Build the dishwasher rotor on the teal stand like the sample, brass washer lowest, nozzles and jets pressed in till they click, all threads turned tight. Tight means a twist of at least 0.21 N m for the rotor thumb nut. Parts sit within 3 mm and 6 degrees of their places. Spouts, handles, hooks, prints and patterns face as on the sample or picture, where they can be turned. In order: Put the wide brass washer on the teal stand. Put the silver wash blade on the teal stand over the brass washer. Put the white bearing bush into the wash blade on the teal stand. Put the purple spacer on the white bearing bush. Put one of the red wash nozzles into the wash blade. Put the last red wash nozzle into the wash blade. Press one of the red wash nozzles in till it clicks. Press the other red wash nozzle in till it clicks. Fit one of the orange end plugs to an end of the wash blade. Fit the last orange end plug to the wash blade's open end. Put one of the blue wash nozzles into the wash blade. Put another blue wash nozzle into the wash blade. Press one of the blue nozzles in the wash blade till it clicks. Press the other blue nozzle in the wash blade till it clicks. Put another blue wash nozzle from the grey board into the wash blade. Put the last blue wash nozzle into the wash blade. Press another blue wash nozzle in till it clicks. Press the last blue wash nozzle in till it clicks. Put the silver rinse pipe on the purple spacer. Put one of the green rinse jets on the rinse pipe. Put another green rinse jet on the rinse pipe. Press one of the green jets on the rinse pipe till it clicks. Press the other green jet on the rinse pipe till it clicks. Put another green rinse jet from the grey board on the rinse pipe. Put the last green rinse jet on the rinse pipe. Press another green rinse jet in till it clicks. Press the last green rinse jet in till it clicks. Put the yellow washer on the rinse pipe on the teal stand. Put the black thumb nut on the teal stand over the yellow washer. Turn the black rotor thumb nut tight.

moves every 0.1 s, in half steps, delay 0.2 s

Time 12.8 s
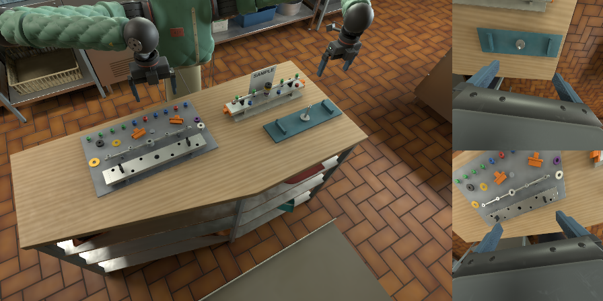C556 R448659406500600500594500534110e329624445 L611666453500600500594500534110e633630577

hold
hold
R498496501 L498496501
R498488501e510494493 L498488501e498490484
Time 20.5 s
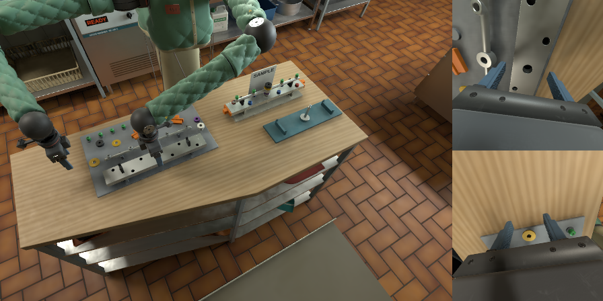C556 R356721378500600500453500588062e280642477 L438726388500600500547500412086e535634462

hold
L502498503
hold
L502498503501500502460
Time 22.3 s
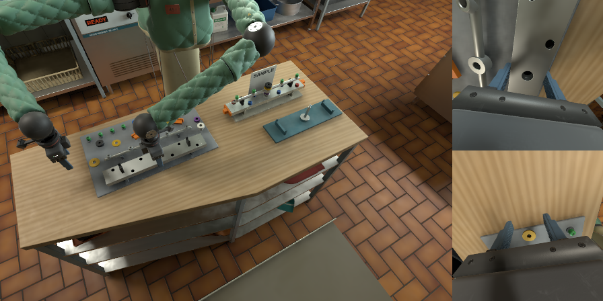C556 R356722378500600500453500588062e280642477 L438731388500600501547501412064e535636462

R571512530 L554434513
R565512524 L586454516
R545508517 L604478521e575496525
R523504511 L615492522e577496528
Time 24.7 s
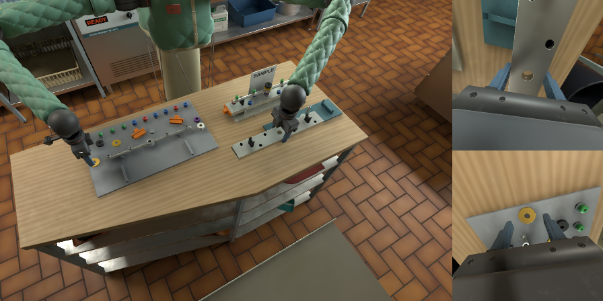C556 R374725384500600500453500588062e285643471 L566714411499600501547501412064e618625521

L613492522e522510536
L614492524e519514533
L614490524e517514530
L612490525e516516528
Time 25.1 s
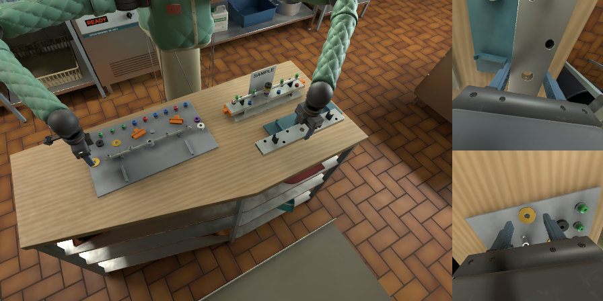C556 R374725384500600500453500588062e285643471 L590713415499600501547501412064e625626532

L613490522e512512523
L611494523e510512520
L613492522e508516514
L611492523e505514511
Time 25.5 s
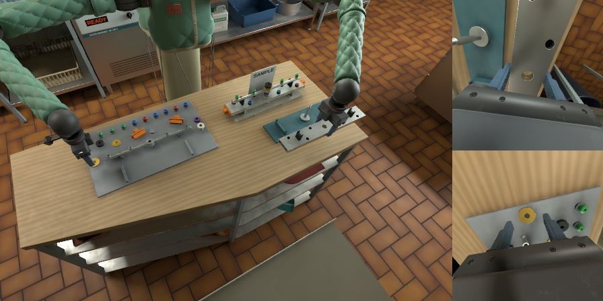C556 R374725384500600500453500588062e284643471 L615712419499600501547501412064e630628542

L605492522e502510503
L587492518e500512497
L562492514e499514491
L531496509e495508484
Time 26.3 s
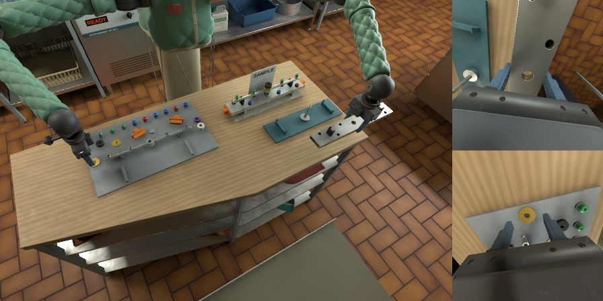C556 R374725384500600500453500588062e285643471 L644712424500600501547501412064e633631549

hold
hold
L497496502
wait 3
R501514502
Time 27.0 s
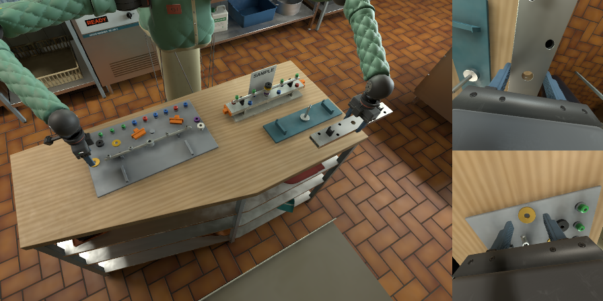C556 R374725384500600500453500588062e285643471 L644712425500600501547501412064e633631549

R503532500
R503538500
R501532502e516500481
R500520503499500498500
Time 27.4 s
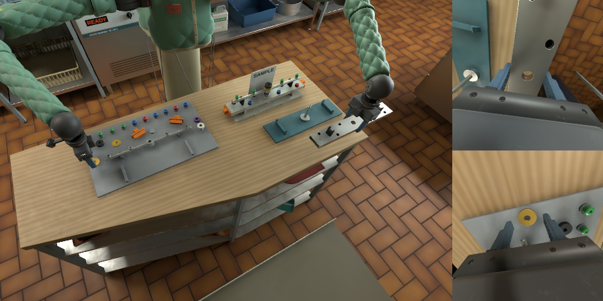C556 R374730384500600500453500588062e285644470 L644712425500600501547501412064e633631549

R498506501
hold
R500498503
R501498502500500500460
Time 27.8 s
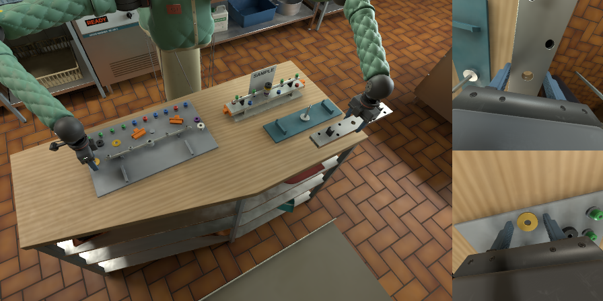C556 R374734384500600500453500588062e286644469 L644712425500600501547501412064e633631549

R501498502500500500460
R498496501500500500460
R498496501500500500490
R500496503500500500490
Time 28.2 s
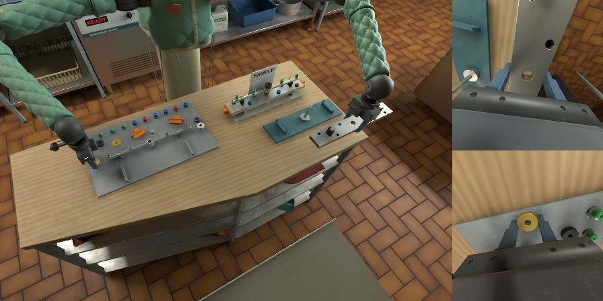C556 R374734384500600500453500588040e286644469 L644712425500600501547501412064e633631549

R500496503500500500490
hold
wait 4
R501470502 L500468507
R502442503 L503442510
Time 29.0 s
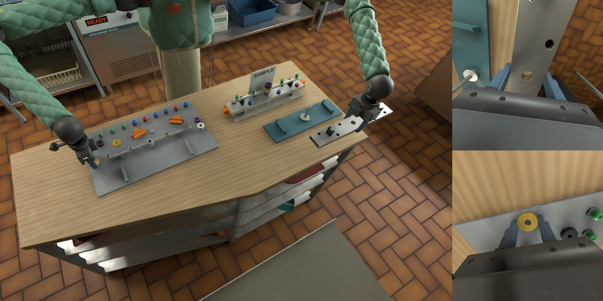C556 R374734384500600500453500588040e286644469 L644712425500600501547501412064e633631549

R513424508 L502430513
R531424512 L501440512500498500500e495484496
R564446520 L503464508500498500500e493488488
R592474527e547482446
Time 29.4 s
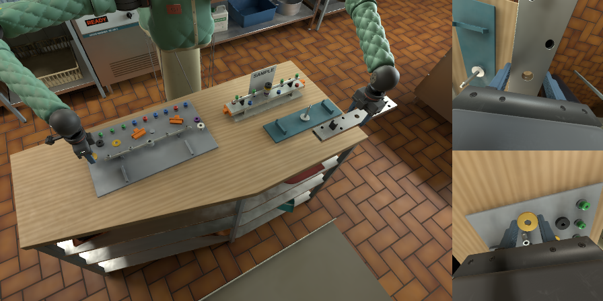C556 R376722384501600500453500588040e285643470 L644702426500600500547500412064e634628552

R607488531e556486437
R609488534e560486436 Le494504482
R609490537e563488437
R603490536e570490437
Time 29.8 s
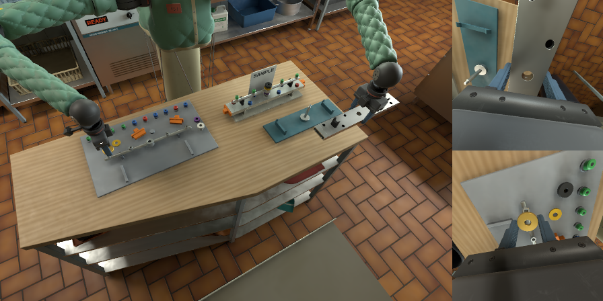C556 R396717390500600500453500588040e291639463 L645700426500600501548501412064e633626552

R608486535
R606490534
R608488533e584490436 L498492501
R605490532e587486439
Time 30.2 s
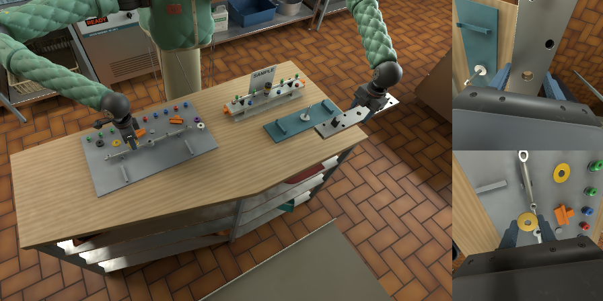C556 R419715397500600500453500588040e304636451 L645700427500600500548501412064e634626553

R604490533e589488442
R605488535
R605488535
R606490534e606498448
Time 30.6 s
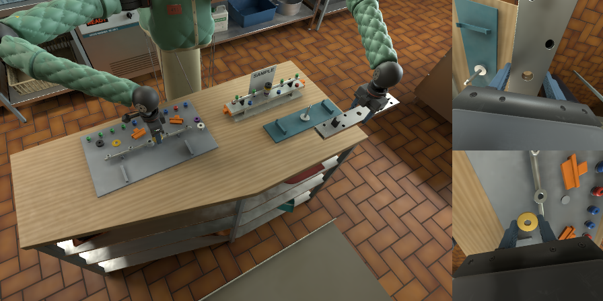C556 R442714403500600500453500588040e320633439 L645700427500600501548501412064e634626553

R605490532e605494453
R606488534e605492458
R602488535e606500462
R604488533e611500466
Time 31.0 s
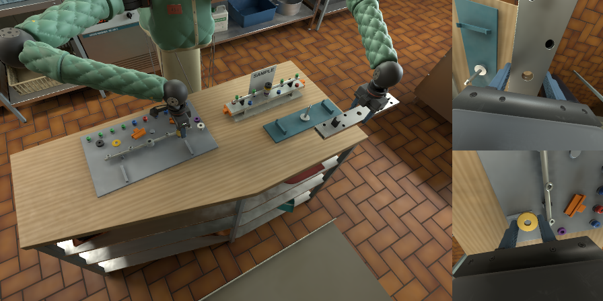C556 R465712410500600500453500588040e340631429 L645700427500600500548501412064e634626553

R604490533e612502470
R606488534e613504475
R602488532e612502480
R604490533e617508484
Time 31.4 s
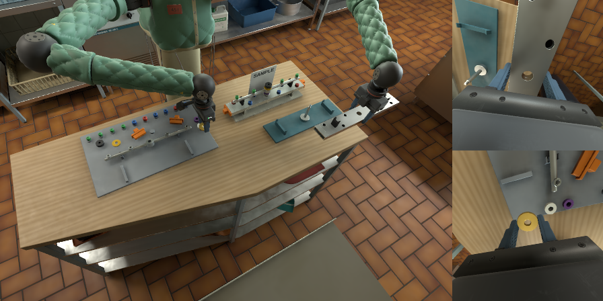C556 R488710417500600500453500588040e361629423 L645700427500600500548501412064e634626553

R605488535e621508489
R605488535e617508494
R602490532e616508500
R605490532e620508504
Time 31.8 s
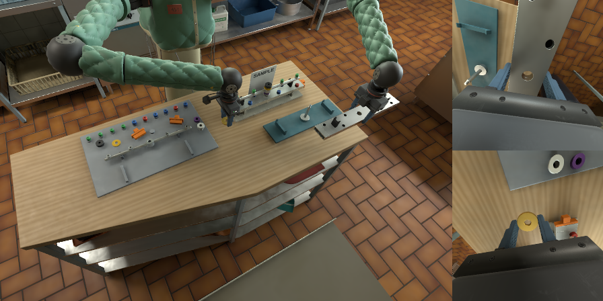C556 R511709423500600500453500588040e384628419 L645700427500600500548501412064e634626553

R602488532e615514508
R605488535e617512514
R602488535e617516518
R605488535e616514524
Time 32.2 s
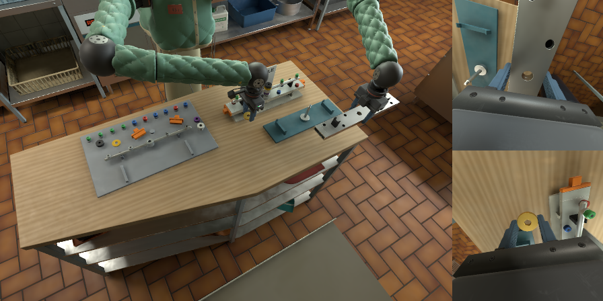C556 R534707430500600500453499588040e407628420 L645699427500600500548501412064e634626553

R604488533e614516528
R604488533e616518534
R600488531e613516539
R602488532e615518545
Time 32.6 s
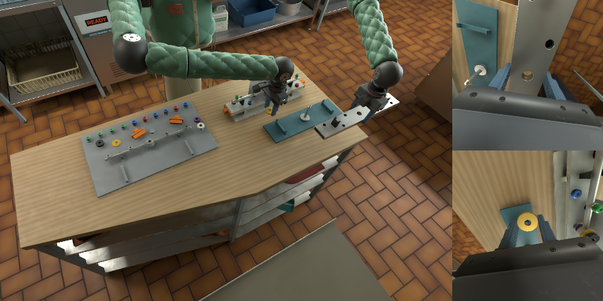C556 R558705437500600500453499588040e430629425 L645699427500600500548501412064e634626553

R606486534e617524551
R604488533e613526556
R602490535e616526564
R597490531e612524569
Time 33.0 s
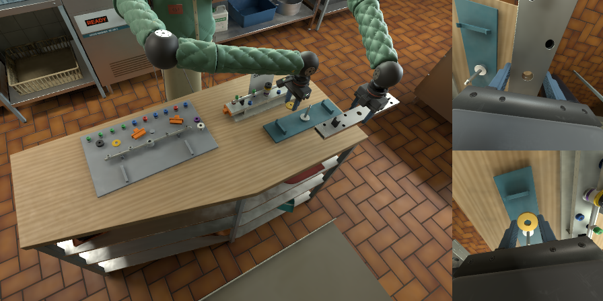C556 R580704443500600500453500588040e452630433 L645699427500600500548501412064e634626553

R582490527e596528564
R559492519e573524553
R527494510
hold
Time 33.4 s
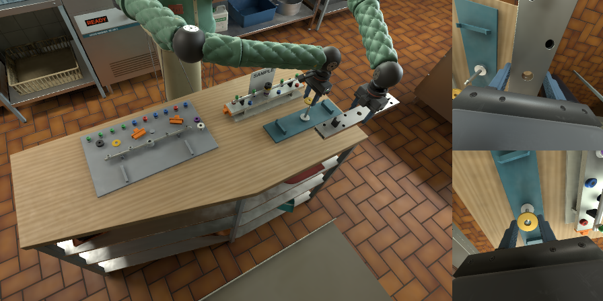C556 R600702449500600500453499588040e472632445 L645699427499600500548501412064e634626553

hold
hold
hold
R500496503
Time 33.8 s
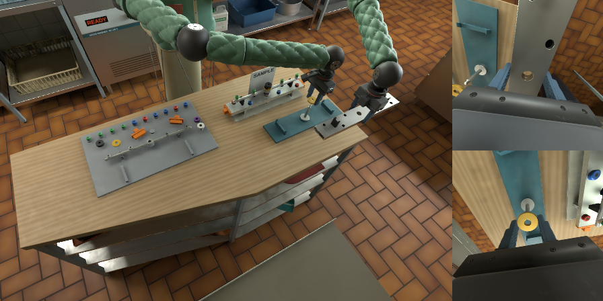C556 R602702450500600500453500588040e475632447 L645699427500600500548501412064e633625553

R498504501
R497520500
R497532500
R497532500
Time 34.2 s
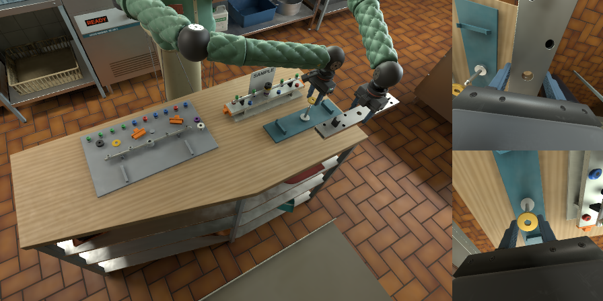C556 R603703450500600500453500588040e475633448 L645699427499600500548501412064e634625553

R497536502
R497540502
R497546502e525538517
R497552500
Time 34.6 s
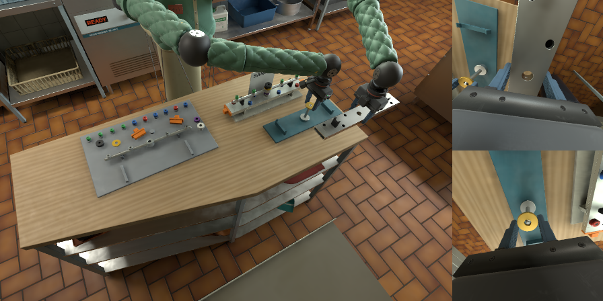C556 R603712450500600500453500588040e476638448 L645700427500600500548501412064e634625553

R497552500
R497552500
R497538502
R497524502
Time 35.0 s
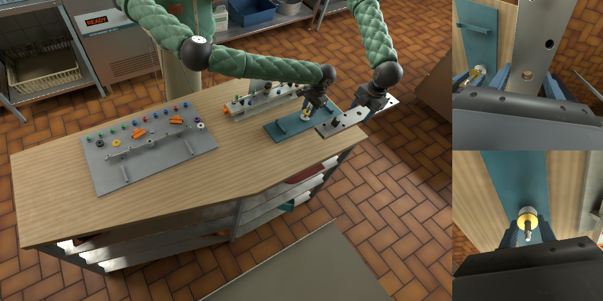C556 R603723450500600500453500588040e477644448 L645699427500600500548501412064e634626553

R497510500
hold
hold
hold
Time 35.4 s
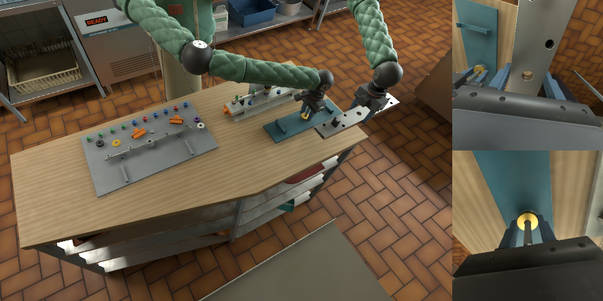C556 R603729450500600500453500588040e477648448 L645699427500600500548501412064e634626553

R497498502500500500515
hold
hold
hold
hold
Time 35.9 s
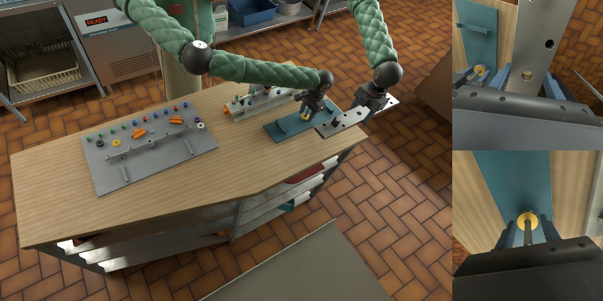C556 R603729450500600500453500588055e477648448 L645700427500600500548501412064e633626553

hold
hold
hold
R496496501
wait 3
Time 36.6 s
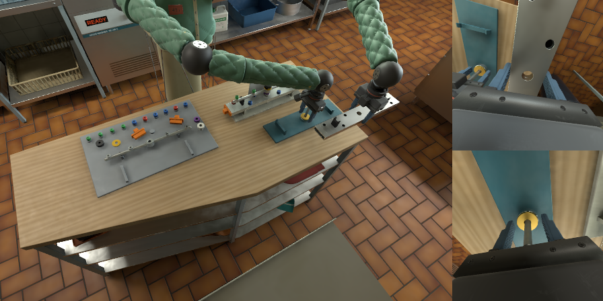C556 R603729450500600500453500588055e477648448 L645699427500600500548501412064e634626553

R496468501e517496513
R494440502e511480509
R489414505e506464505
R483406510e498462501 L492492503
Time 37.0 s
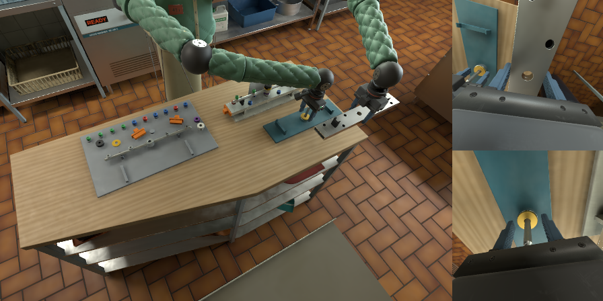C556 R602725450500600500453500588055e477647448 L645700427500600501548501412064e634626553

R467398516e487456492 L475496513
R452404523 L453494524
R434412531 L428500537
R422426539 L410498543e506502518
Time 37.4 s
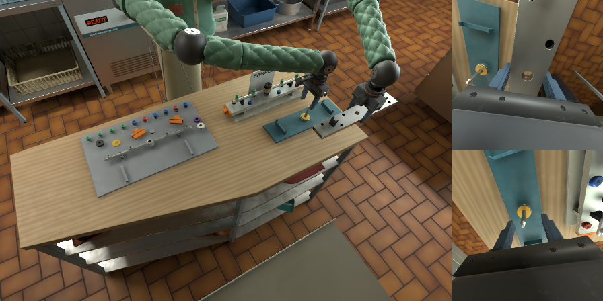C556 R598706452500600500453500588055e472635445 L642700428500600500548501412064e634625554

R416436541 L405500547
R411444545e447468474 L404502548
R407458546e445472476 L407504548
R410468546 L410502546
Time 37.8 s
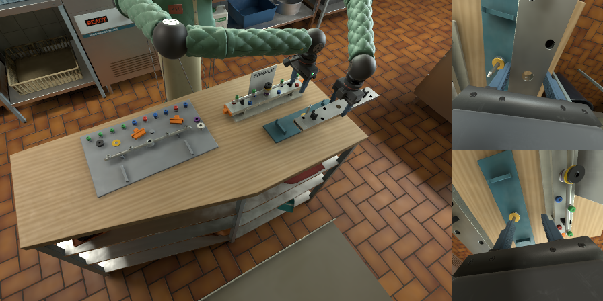C556 R581691460501600500453501588055e458624438 L623701438500600500548500412064e636625562

R424478538 L427502539
R440486529 L444500528
R467494516 L471498514
L489496505
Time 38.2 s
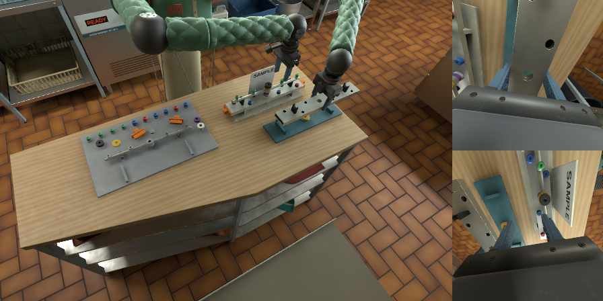C556 R564685469501600500453501588055e445617432 L607702446500600500548500412064e637626567

hold
hold
hold
R494496502
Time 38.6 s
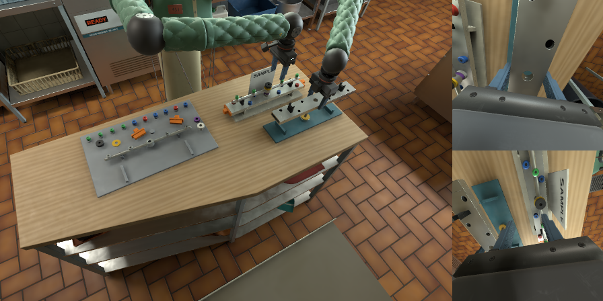C556 R562685470500600500453500588055e442616431 L605703447499600501548501412064e638626568

R494496502 L496490501
R494496502 L494490499
L496492501
hold
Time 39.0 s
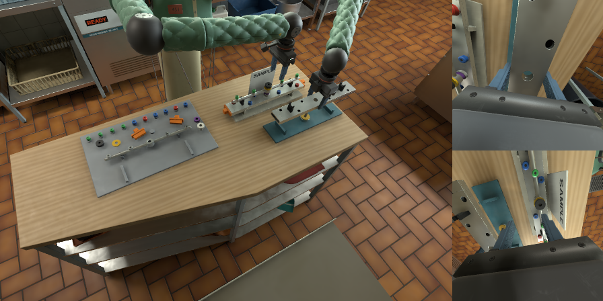C556 R562685470500600500453500588055e442616431 L604702447500600500548501412064e638626568

hold
hold
L491506511e499502491
L487520519499500498500e500506497
L490530517e501514494
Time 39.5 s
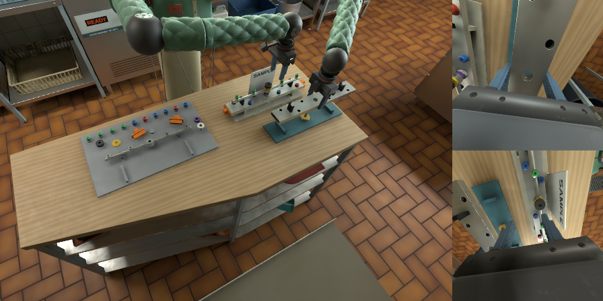C556 R562685470500600500453500588055e441616431 L604703447500600500548501412064e638626568

L495534506e501520487
L498540501e500520483
L497544500e498518477
L497550500e498520477
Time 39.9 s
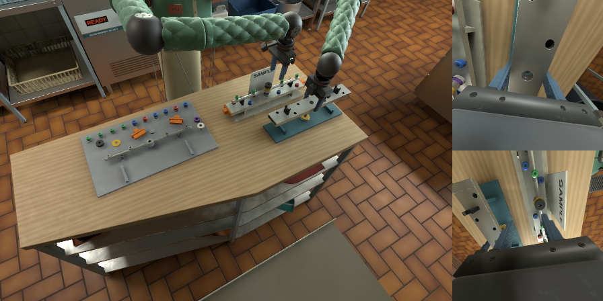C556 R562685470500600500453500588055e441616431 L603711450500600500548500412064e638628569

L497550502e498522477
L498540504e497516480
L498524501
L497516500
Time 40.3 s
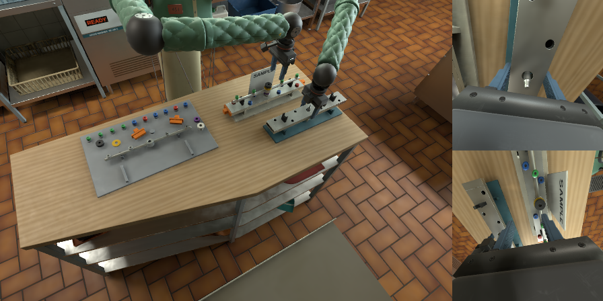C556 R562685470500600500453500588055e441616431 L603723450500600500548500412064e638631567

L497510502
L497504502
hold
L498494501
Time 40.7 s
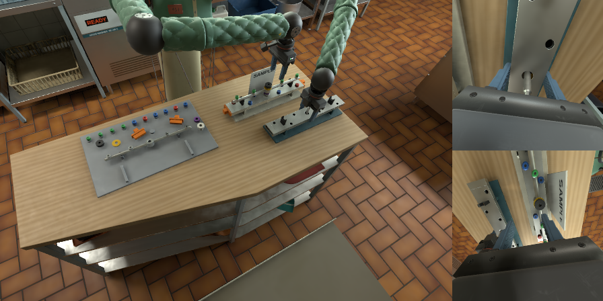C556 R562685470500600500453500588055e441616431 L603727450500600500548500412064e638633566

hold
hold
hold
L498494501
L498496501
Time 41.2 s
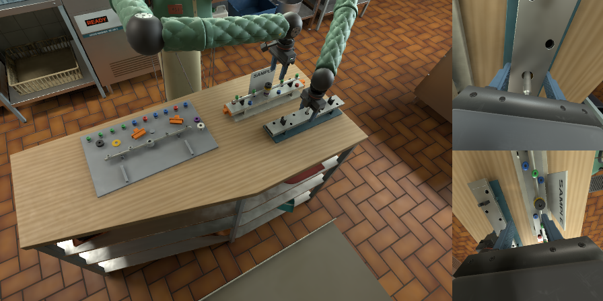C556 R562685470500600500453500588055e441616431 L603727450500600500548500412064e638633566

hold
hold
L498498501500500500515
hold
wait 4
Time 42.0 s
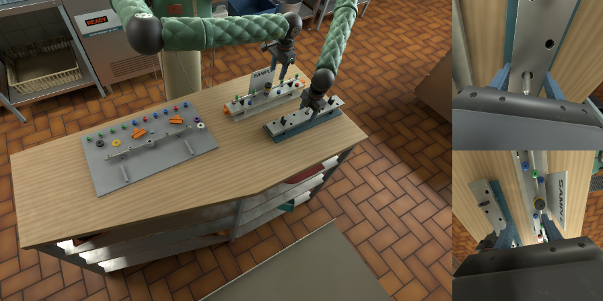C556 R562685470500600500453500588055e442616431 L603727450500600501548501412064e638633565

hold
hold
hold
hold
R471500494500500500483 L498472501
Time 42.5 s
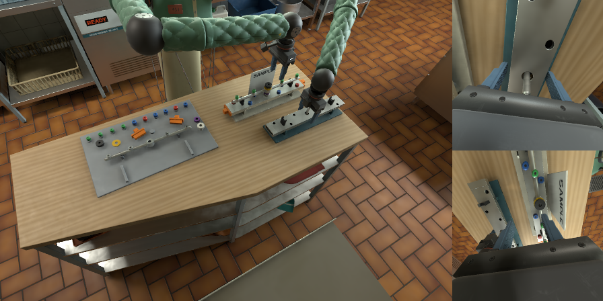C556 R562685470500600500453500588055e442616431 L603728450500600500548500412079e638633565

R441506484e457506482 L493446500500500500473
R411510473e428506473 L474426499
R394512471e413514469 L453422497
R390520468e409524470 L430428496
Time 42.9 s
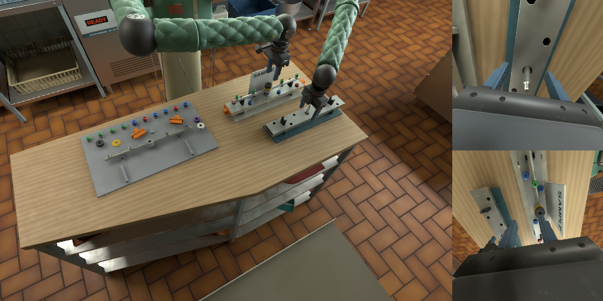C556 R554686468500600500453500588038e436616429 L602721450500600500548500412064e638632566

R393530469e410524474 L418436496500500500500
R399540470e413526479 L412440495
R400546471 L412438495
R401548473 L412438495e482472451
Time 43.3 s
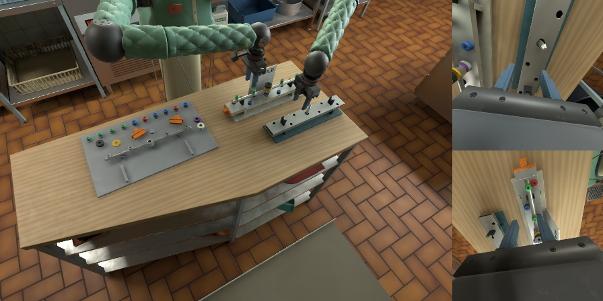C556 R531692461500600500453500588038e414618423 L587706449500600500548500412052e637626564

R399550470 L409438494e480468448
R399550470 L403444496e476468443
R400552471 L400454496e474472440
R400554471 L396474494e471478432
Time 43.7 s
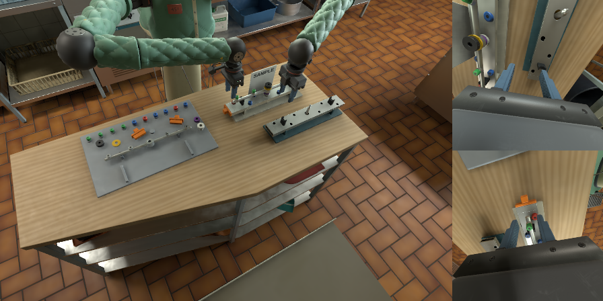C556 R510703454500600500453500588038e393623420 L569694447500600500548500412052e633619556

R406552472 L398494493e469488426
R406552472 L399514494e465494422
R407552474 L398528495
R422542478 L396536494
